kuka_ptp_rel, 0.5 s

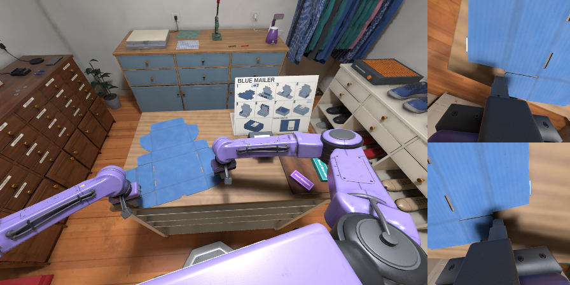R joints 73 46 82 111 -83 -91 92, 430 -150 872, 1 -1 -100, 5 -100 1, 0. L joints 68 62 86 118 -85 -88 88, 409 232 872, 0 0 -100, 5 -100 0, 0. Torso joints 828. Base. Head -16 52. Camera 123 -21 1537, 59 -17 -79, -27 -96 0

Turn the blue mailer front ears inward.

R: PTP_REL {A1 0.60, A2 1.07, A3 -2.51, A4 5.77, A5 -2.02, A6 0.11, A7 9.26}
L: PTP_REL {A1 0.09, A2 1.30, A3 -0.43, A4 0.93, A5 -0.39, A6 0.21, A7 -4.31}
